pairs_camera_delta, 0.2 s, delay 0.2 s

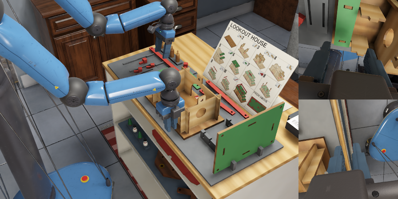R 80 101 1292, 5 76 65, -86 37 -36, 17. L 58 -218 1590, -12 81 57, 49 55 -68, 58. Base. Camera 1063, -5 -76 -65

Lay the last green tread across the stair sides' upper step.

R: position x=+2 y=+1 z=+1 rotation rx=+0.0 ry=-0.1 rz=+0.1 | L: position x=+2 y=+1 z=+0 rotation rx=+0.0 ry=-0.1 rz=+0.1 | base forward=+50 left=-3 turn_left=+0.0
